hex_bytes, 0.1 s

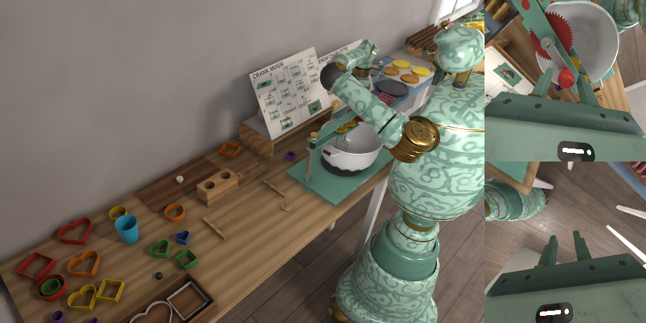R 859 824 1497, -1 100 -1, 5 1 100, 31. L 466 817 1351, 0 100 0, -4 0 -100, 48. Base. Camera 1943, 0 65 76, 100 0 0

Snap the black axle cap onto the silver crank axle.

800800800800800800B857FC80877E800800800906800800800
